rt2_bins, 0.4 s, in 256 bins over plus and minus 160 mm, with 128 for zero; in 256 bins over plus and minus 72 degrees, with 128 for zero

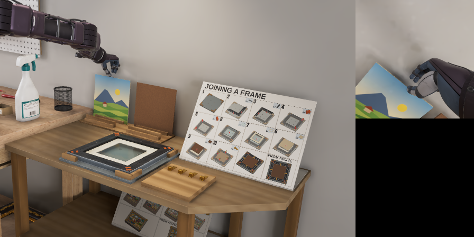R 729 -294 216, 39 -16 -91, 84 -34 42, 16, tips 13 25 104, 20 54 105, 5 53 105, -8 34 56, -18 33 51. Base. Camera -1031 -830 585, 95 13 -29, 15 -99 6

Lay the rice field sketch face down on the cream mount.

0 126 128 112 128 128 129 204 128 128 128 128 128 128 128 128 128 128 128 128 128 128 128 128 128 128
